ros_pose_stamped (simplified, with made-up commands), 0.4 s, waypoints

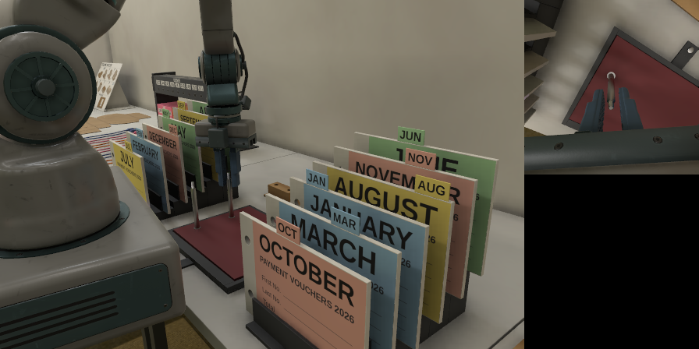R 375 228 96, 0 0 -100, 69 -73 0, 17. Base. Camera 73 -509 364, 43 85 -31, 88 -47 -5
pose: {position: {x: 0.3749, y: 0.2280, z: 0.0959}, orientation: {x: 0.930, y: 0.369, z: -0.001, w: 0.002}}
gripper: {position: 0.0171}
base: {forward: 0.0000, left: 0.0000, turn_left: 0.000}

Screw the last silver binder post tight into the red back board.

pose: {position: {x: 0.3750, y: 0.2277, z: 0.0959}, orientation: {x: 0.931, y: 0.365, z: 0.002, w: -0.001}}
gripper: {position: 0.0001}
base: {forward: -0.0002, left: 0.0000, turn_left: 0.000}
